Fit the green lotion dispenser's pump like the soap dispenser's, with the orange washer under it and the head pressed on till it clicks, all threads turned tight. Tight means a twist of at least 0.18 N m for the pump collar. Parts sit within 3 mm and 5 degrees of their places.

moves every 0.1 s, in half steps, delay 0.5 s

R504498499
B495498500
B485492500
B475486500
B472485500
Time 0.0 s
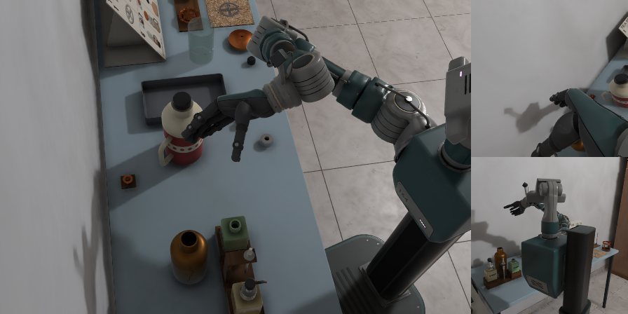C559 R503717389453533418423529557096t515488623i521606624m504606625r487607622l472604602e538742478

B480489499
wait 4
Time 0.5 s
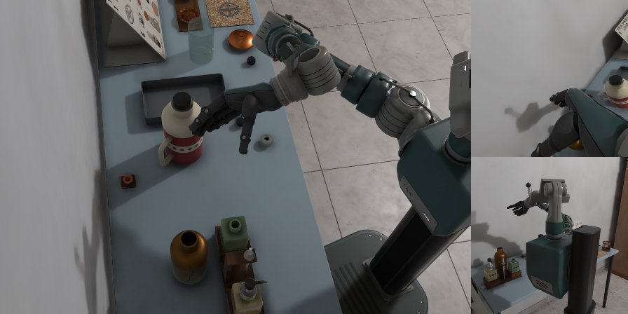C559 R508717395453533418423529556096t515488623i521606624m504606625r487607622l472604602e541742483

hold
hold
hold
hold
hold
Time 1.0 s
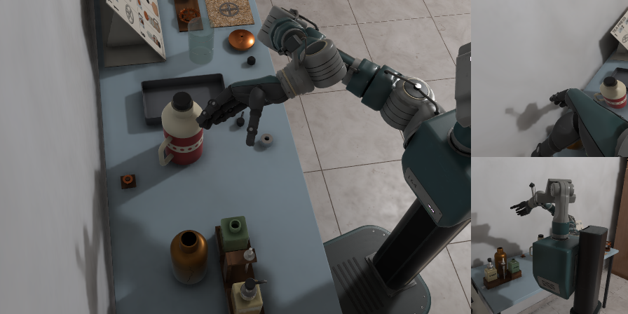C559 R509717397453534418423529557096t515488623i521606624m504606625r487607622l472604602e544742487

hold
Rm500499500
Ri498500500m500485500r500492501l500499501
Ri496500500m500453485r500462496l502480507
Ri495500500m501445465r502437471l505448498
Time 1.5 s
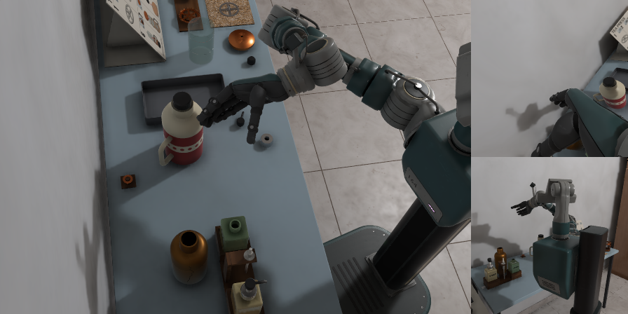C559 R510717398453533418423529557096t515488623i521606624m504606625r487607622l472604602e545742487

Rm502458453r502447450l507438471
Ri498500500m502482464r502474452l505459452
Rm501495483l502486462
Rm501499495r501500491l500500482
hold
R501500498m500500499r500500498
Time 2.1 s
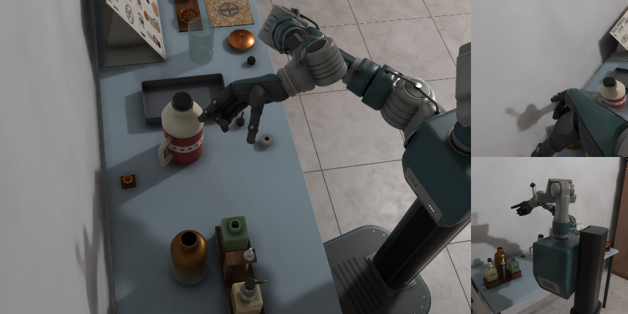C559 R510717398453533418423529557076t515488623i517605624m505553601r488553606l475565607e545742487

R489508496501504496500
R466526496500510490500l500501499
R439548494500518482500
R417572495502524475500e487514478
R401596499508532471500e483516471
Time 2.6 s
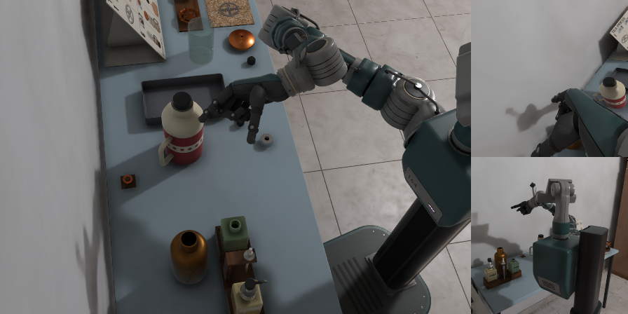C559 R510717398453533418423529557072t515488623i515605624m506543575r490540567l478538560e545742487

R390622505512538471500e482520467
R389646516515544470500e478530458
R396664531520550473500e477532456
R410674544527552477500e481532455
R427672556533550482500e482540451
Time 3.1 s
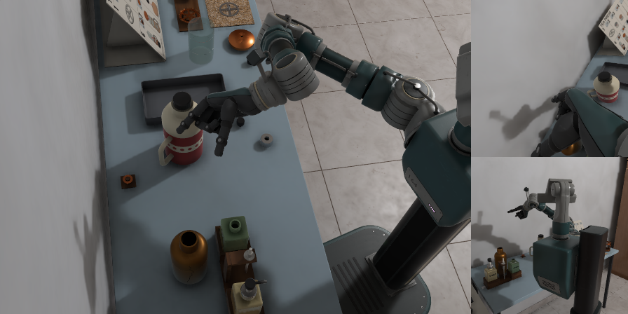C559 R494730398447542426437539567072t515488623i515605624m506543574r490540566l478539559e542744483

R443656565534546488500e485536452
R459640571535542492500e487534456
R473614570534536498500e491530461
R484588561531528501500
R491560549525520502500
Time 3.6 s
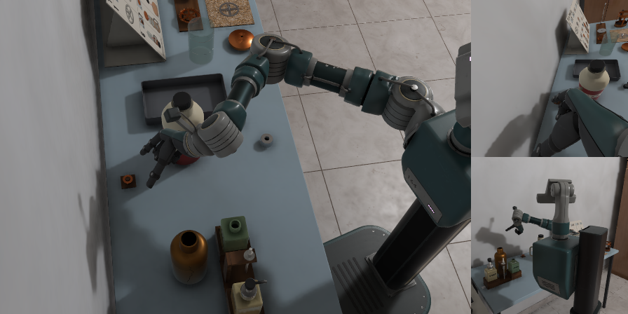C559 R466772407437567462482535592072t515488623i515606624m506543574r490540566l478539559e537752473

R498538533517514502500
R500518516509508502500
hold
hold
R504498499
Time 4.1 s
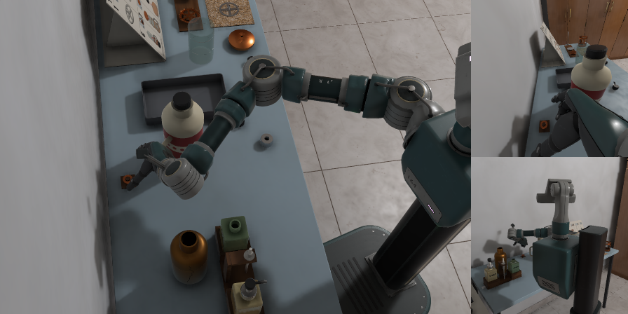C559 R457804426434575505515506599072t515488623i515606624m506543574r490540566l478539559e534760462

hold
R502504501t500504501i500496501
R499522502t500510501i500491501e499496494
R495540503t500511501i500488501e497498486
R491552506t500513500i500487500e496498482
R492560508t500512500i500487500
R490562509t500513500i500487500
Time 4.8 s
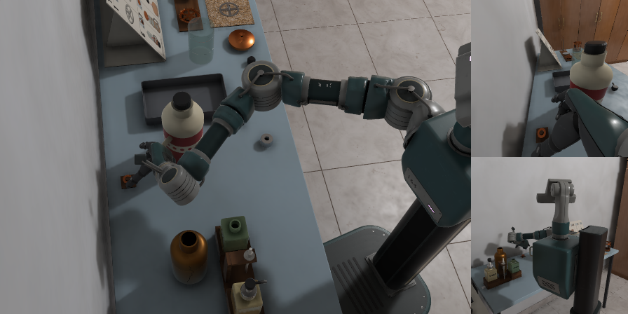C559 R456808430434574513519500598072t515488623i515606624m506543574r490540566l478539559e534763460

R491560506t500514500i500487500
R491548506502500500500t500504500i500496500l501500500
R489534505t501521497i501479497m500500498r500500498l501500499
R486524503t500501500i500497500m500501500r501500500l501500500
R490516502t499502500m500500501
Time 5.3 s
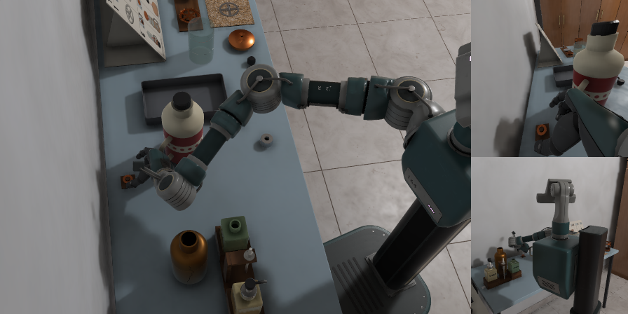C559 R454820431434574513520500598046t515504624i516588625m506543574r490540566l478539559e533763457

R496508501i499507501m500500501r500500501l500500501
Rt500499500
hold
hold
hold
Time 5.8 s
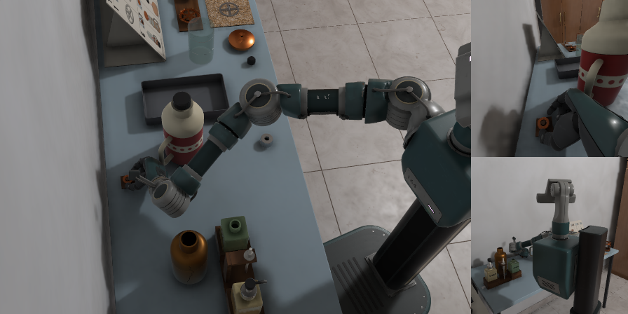C559 R450832433434574513520499598016t516524623i516567624m506544573r490540565l479539559e534769452

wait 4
R504496499
hold
R504496499
hold
hold
R500500498t500502500i500499500
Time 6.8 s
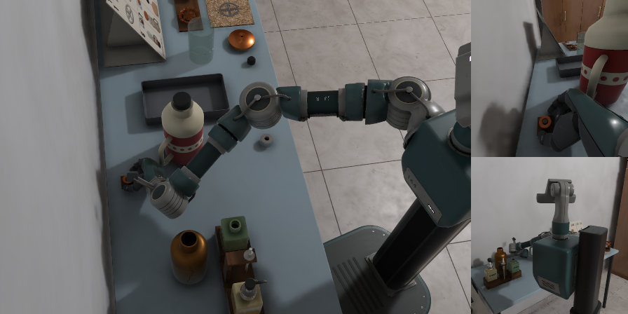C559 R449833433434574513520499598024t515519624i515574625m506544574r490540566l479539560e534770451

R495500497t500505500i500496500
hold
Rt500504500i500496500
Rt500503500i500496500
Rt500503500i500496500
Rt500503500i500496500
Rt500501500i500498500
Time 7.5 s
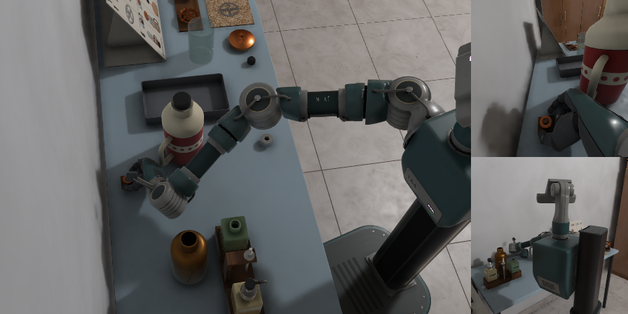C559 R449833433434574513520499598022t515521624i515573625m506544574r490540566l479539560e534770450

Rt500503499i500497499m500500498r500501498l500500498
Rt500499500i499500500m500500501r500501500l500499500
Rt500503499i500497499m500500499r500500499l500500499
Rt500503500m500500498r500500498l501500498
Rm500500497r500500497
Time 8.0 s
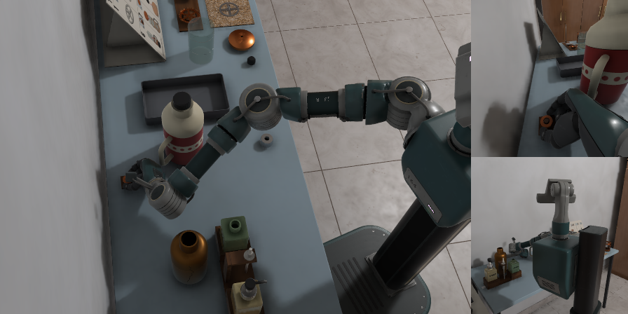C559 R448833433434574513520499598013t515527624i515566625m506543574r490540566l479539560e534770450

Rm500500497r500500497l501501498
Rm500500497r500501498l500501498
Rr500501498
Ri500497500
hold
hold
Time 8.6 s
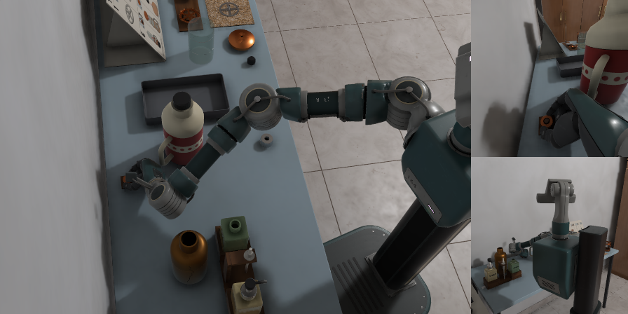C559 R448833433434574513520499598011t515528624i515565625m506544572r490541563l479539557e534770450

Rt500504499i500496499
hold
R504496499
R504484499
R502464500
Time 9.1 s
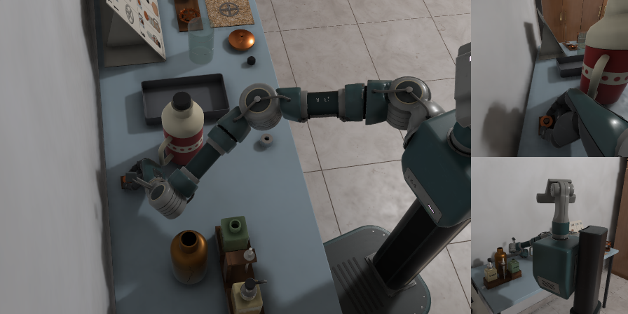C559 R448833433434574513520499598011t515528624i515565625m507544569r490541561l479540555e534770450

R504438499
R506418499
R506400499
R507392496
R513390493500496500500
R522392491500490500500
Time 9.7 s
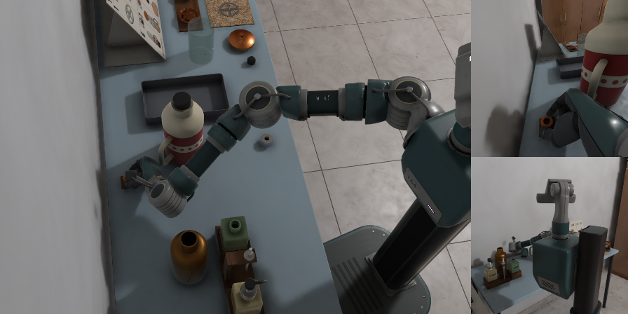C559 R448830432434574513519499598011t515528624i515565625m507544569r490541561l479540555e533768451

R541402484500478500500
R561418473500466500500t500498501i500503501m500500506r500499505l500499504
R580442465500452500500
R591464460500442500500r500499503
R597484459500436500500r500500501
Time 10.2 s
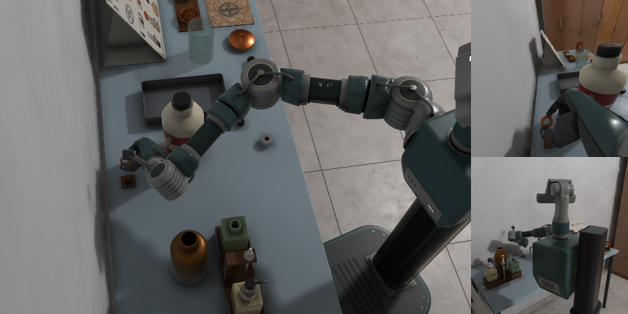C559 R450804432434574512518500598011t515528624i515565625m507544569r490541561l479540555e533756458

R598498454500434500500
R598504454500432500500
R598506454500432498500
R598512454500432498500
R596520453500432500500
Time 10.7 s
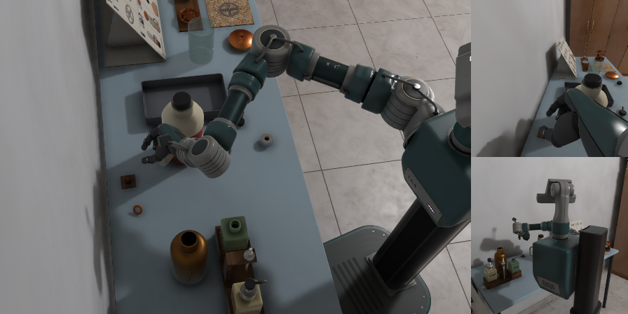C559 R467785424434574489483500599011t515528624i515565625m507543574r490540565l478539559e538747477

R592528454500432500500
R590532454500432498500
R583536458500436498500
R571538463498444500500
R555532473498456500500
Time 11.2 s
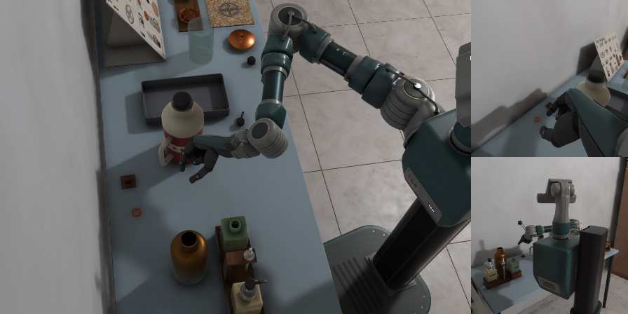C559 R493786411453574453429500571011t515528625i515566626m507543574r490540566l478539559e550748495

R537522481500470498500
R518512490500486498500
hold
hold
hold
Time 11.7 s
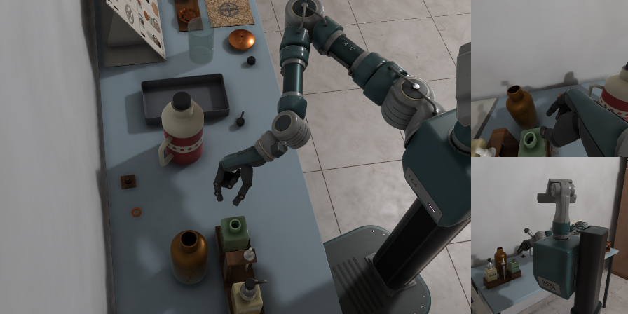C559 R516794399486574435402499520011t515528625i515566626m507543574r490540566l478539559e560751506

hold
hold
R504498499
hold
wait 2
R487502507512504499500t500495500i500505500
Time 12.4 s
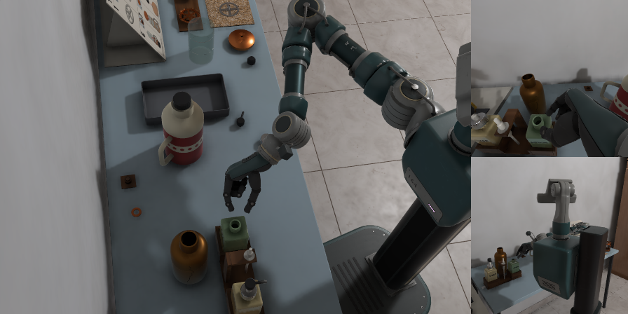C559 R521797396496574433400500507011t515528625i515566626m507543574r490540566l478539559e562752507

R470506519526510498500t500492500i500508500e480486484
R452510530542518496500
R441512537554522493500
R435514540557524489500
R435512540555524487500e448478436
R449510535545520489500e461478448
R465506525533514492500
R482502512519508495500
